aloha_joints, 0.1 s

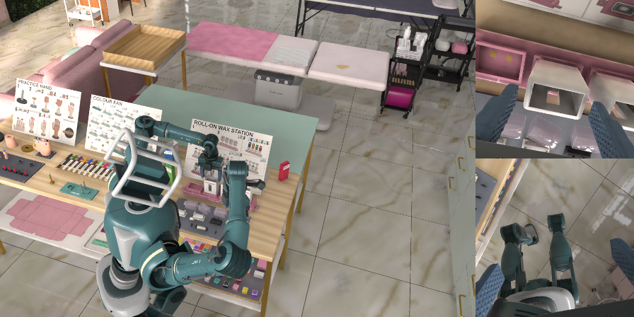R joints 152 42 -109 110 -40 100 -116, 311 -166 390, 0 0 -100, 0 -100 0, 110. L joints 110 64 -115 106 -84 82 -95, 439 331 119, 1 1 -100, 71 -70 0, 73. Torso joints 353. Base. Camera -165 -1052 1466, 37 68 -63, 89 -45 4
[1.927, 1.123, -2.001, 1.846, -1.467, 1.426, -1.666, 0.67, 2.650, 0.739, -1.900, 1.913, -0.704, 1.739, -2.028, 1.00, 0.353, 0.000, 0.000, 0.000]

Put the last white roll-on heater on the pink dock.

[2.012, 1.205, -1.961, 1.838, -1.429, 1.554, -1.627, 0.67, 2.651, 0.738, -1.899, 1.912, -0.703, 1.739, -2.027, 1.00, 0.353, 0.000, 0.000, 0.000]
